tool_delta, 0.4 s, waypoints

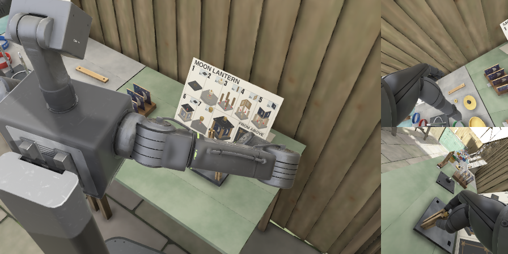R 118 1100 752, -1 100 -1, -81 0 59, 6, tips 13 25 104, 14 50 105, 6 37 53, -9 36 47, -18 35 43. L -461 744 1102, 0 100 0, -35 0 -94, 81, tips 13 10 103, 18 -89 104, 3 -90 105, -11 -90 102, -24 -88 86. Base. Camera 2020, 1 76 65, 100 -1 0

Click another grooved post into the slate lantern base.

R500500501500500500511t500493500i499512500m500499504r500500503l500500502 L500500500500500500500 B500500500
